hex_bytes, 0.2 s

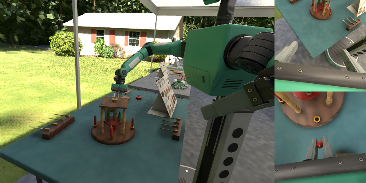R -109 390 983, -3 90 -44, -100 1 8, 13. L 171 85 224, -32 66 68, 91 1 42, 110. Base. Camera 515, 2 30 95, 100 -8 0

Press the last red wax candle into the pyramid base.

9E87D29188547F4767FFF7FC7FF7FE800800800000800800800
